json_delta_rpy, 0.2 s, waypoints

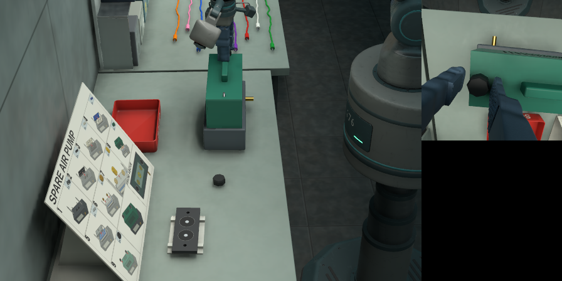R 457 -235 177, -1 0 -100, 51 86 -1, 41. Camera 965 1348 1146, -22 -77 -60, -95 30 -2

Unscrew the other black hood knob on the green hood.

{"arm": {"position": {"x": 7.4, "y": -7.5, "z": -0.3}, "rotation": {"roll": -0.1, "pitch": -0.4, "yaw": -31.0}}}
